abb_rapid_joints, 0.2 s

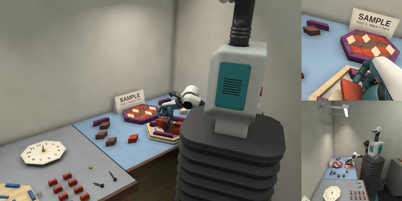R joints -27 11 135 -1 -66 54, 330 -257 78, 24 34 -91, 81 -59 0, 19, tips 17 23 107, 17 69 108, 7 45 63, -10 42 56, -22 41 51. Torso joints 446. Base. Camera -64 926 730, 33 -86 -39, -93 -37 2
MoveAbsJ [-26.8,11.4,135.0,-1.3,-65.7,53.7], vmax, fine, tool0;
g_MoveTo 19.5;
Set_thumb [16.6,23.0,106.7];
Set_index [16.9,69.4,107.6];
Set_middle [6.5,45.5,62.6];
Set_ring [-9.9,42.1,56.0];
Set_little [-21.8,41.3,50.8];
Set_torso [445.7];
Set_base [0.0,0.0,0.0];

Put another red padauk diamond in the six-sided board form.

MoveAbsJ [-36.9,12.9,139.0,1.8,-58.7,50.3], vmax, fine, tool0;
g_MoveTo 4.4;
Set_thumb [16.4,28.0,105.4];
Set_index [18.0,62.5,105.3];
Set_middle [6.6,44.7,63.3];
Set_ring [-10.0,42.3,55.9];
Set_little [-21.4,41.3,50.7];
Set_base [0.1,0.0,0.0];
